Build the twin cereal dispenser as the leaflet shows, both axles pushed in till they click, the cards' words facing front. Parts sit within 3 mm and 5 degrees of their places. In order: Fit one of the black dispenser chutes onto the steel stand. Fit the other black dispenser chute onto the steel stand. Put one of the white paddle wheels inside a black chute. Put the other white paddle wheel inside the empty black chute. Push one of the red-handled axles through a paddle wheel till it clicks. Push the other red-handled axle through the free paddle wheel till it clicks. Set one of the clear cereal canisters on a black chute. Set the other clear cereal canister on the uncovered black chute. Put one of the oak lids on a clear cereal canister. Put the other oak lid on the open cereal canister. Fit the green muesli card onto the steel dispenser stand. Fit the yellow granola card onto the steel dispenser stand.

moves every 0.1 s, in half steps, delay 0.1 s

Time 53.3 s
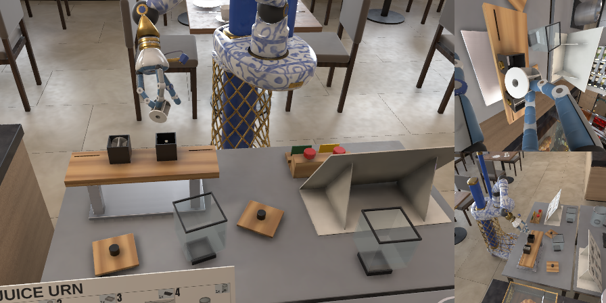C538 R452646487515576437461446426068t500389629i506504646m493504646e507563561

R520514472486460545500
R518518476489466540500e514500492
R515520479490472534500
R509522489494484520500
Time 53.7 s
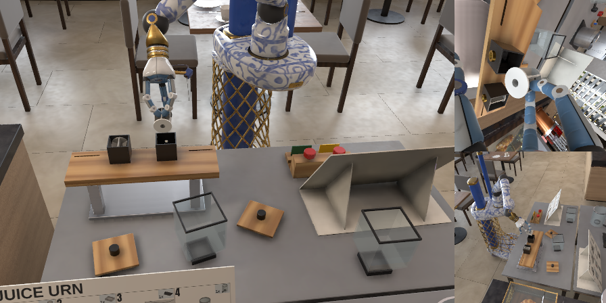C538 R456650481510574433501433426068t500389629i506504646m493504646e509562560

R502522497
R500514500501500503500
R500504500
R502498501500500500500
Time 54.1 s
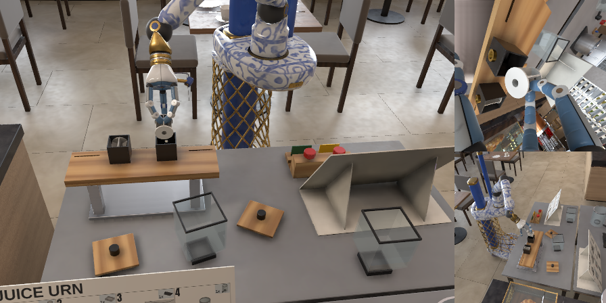C538 R457653480508573432509432427068t500389629i506504646m493504646e510563559

hold
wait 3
R498500499
R498502499503502499500
R501504498506502499500
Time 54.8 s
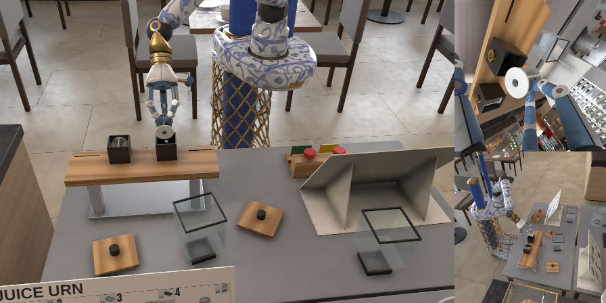C538 R457653480508573432509432427068t500389629i506504646m493504646e510563559

R502506497507502500500
R499508497506502499500
R500508500
R500508500
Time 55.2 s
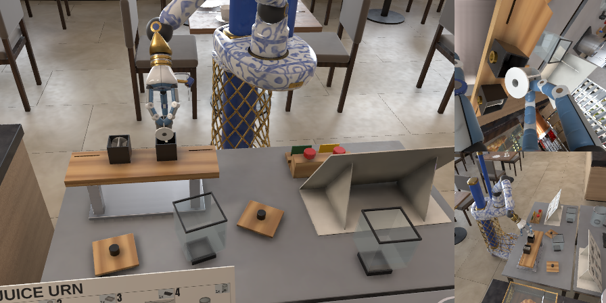C538 R457655480508576435507435424068t500389629i506504646m493504646e510564557

R500510500502500501500
R500512500
R500510500
R501508498
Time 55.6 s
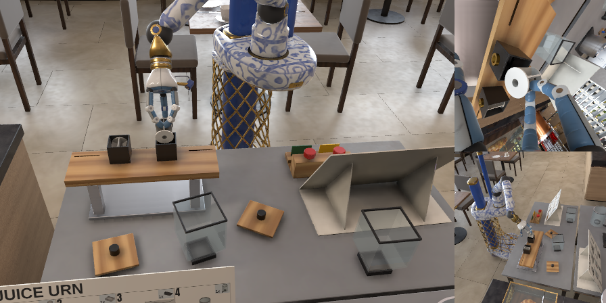C538 R457657480508577436507436424068t500389629i506504646m493504646e510565556

R500508496498500499500
R501508494496500500500
R501506494496500500500
R501504498494500499500
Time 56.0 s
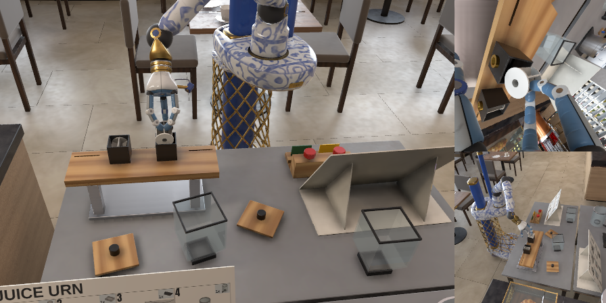C538 R457659479508576435507435425068t500389629i506504646m493504646e509566556

R501506503489500498500
R499508506487500499500
R499510509485500498500
R497510508487500499500
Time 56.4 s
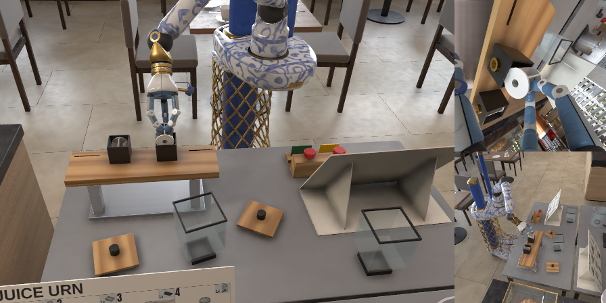C538 R457660479509570429506429430068t500389629i506504646m493504646e506567558

R499508506489500498500
R500508504491500499500
R500508504491500499500
R499510506494500499500
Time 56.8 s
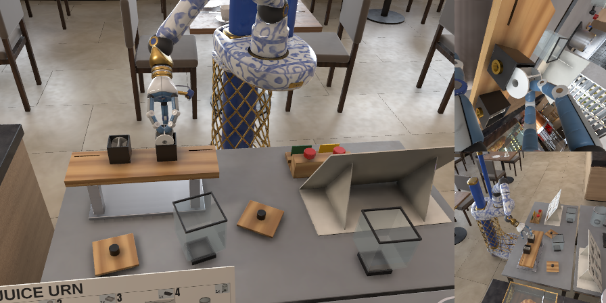C538 R457662480510564424506423436068t500389629i506504646m493504646e503568559

R499510506496500500500
R500510504496500500500
R501510503
R501510503
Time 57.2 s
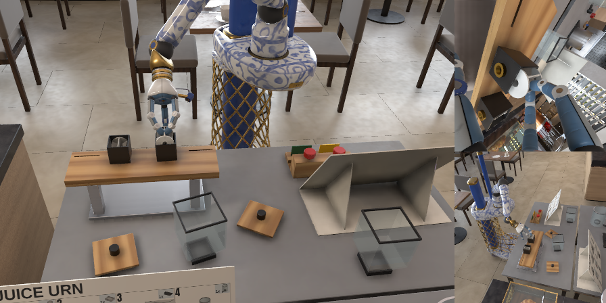C538 R457664481510561422505421439068t500389629i506504646m493504646e501569559

R500510500
R500510500
R500510500
R499512502
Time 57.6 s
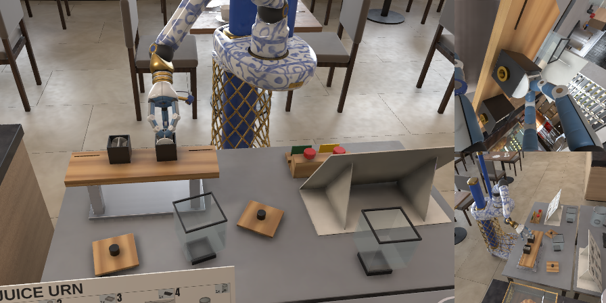C538 R457667481510561422505421439068t500389629i506504646m493504646e500570558

R500512500
R500512500
R500510500
R500510500
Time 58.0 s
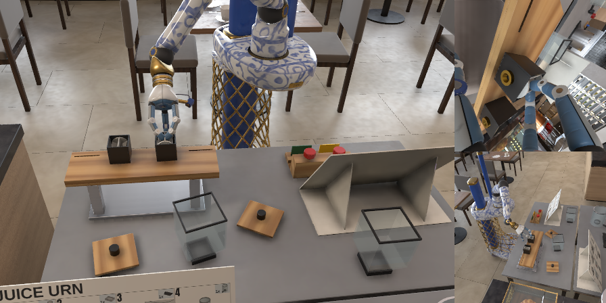C538 R457669481510561422505421439068t500389629i506504646m493504646e500571558

R500510500
R500508500
R500506500
R499504502
